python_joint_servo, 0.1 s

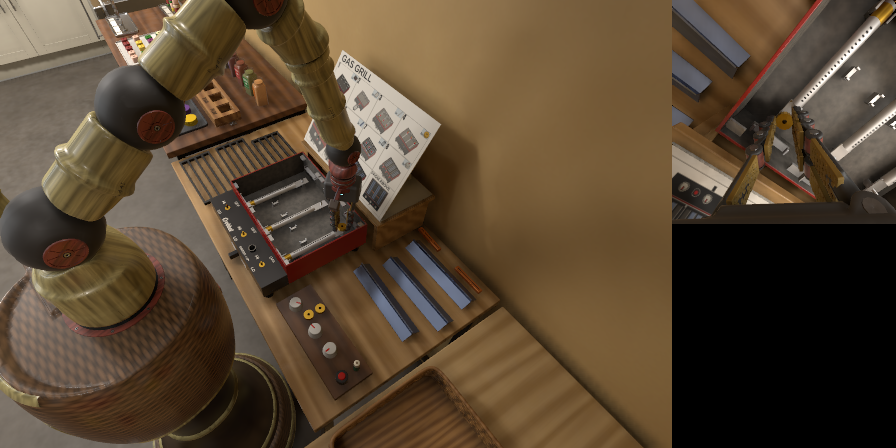R joints 8 55 -6 112 1 18 -39, 584 -78 93, 0 0 -100, -50 86 0, 23. Torso joints 395. Base. Camera 79 -542 946, 45 43 -78, 69 -72 0
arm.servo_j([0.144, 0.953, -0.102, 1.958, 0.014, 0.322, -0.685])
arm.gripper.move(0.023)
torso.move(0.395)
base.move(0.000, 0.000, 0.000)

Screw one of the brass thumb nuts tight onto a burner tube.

arm.servo_j([0.143, 0.958, -0.094, 1.950, 0.010, 0.319, -0.480])
arm.gripper.move(0.013)
